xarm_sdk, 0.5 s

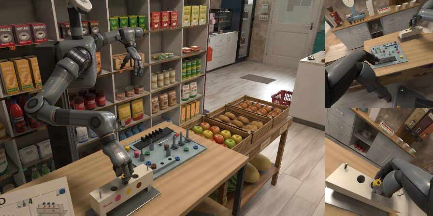R 254 -713 1003, 5 2 -100, 49 -87 1, 17, tips 16 28 123, 25 61 125, 6 61 124, -14 43 56. L 320 -35 1220, -37 -12 -92, -69 69 19, 96, tips 17 13 122, 29 -106 123, 6 -107 125, -18 -107 121. Base. Camera 259 -1512 1616, 16 90 -40, 99 -17 0
right.set_servo_cartesian([254.3, -713.2, 1002.9, 179.7, -2.8, 29.2])
right.set_gripper_position(148)
right.move_thumb(16.4, 27.9, 123.4)
right.move_index(24.7, 61.0, 125.3)
right.move_middle(5.6, 61.3, 124.3)
right.move_ring(-13.5, 42.6, 56.4)
left.set_servo_cartesian([319.7, -34.8, 1220.2, 168.5, -19.5, -131.1])
left.set_gripper_position(850)
left.move_thumb(16.9, 12.6, 122.0)
left.move_index(29.1, -106.0, 123.5)
left.move_middle(5.6, -106.9, 124.6)
left.move_ring(-18.0, -107.0, 121.0)
base.move(0.0, 0.0, 0.0)

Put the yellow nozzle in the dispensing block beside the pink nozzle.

right.set_servo_cartesian([255.0, -713.5, 990.8, 179.7, -2.8, 29.1])
right.set_gripper_position(18)
right.move_thumb(18.8, 44.1, 119.0)
right.move_index(23.7, 51.4, 122.2)
right.move_middle(5.6, 55.0, 121.5)
right.move_ring(-13.3, 41.8, 57.0)
left.set_servo_cartesian([320.1, -34.9, 1220.0, 168.5, -19.5, -131.1])
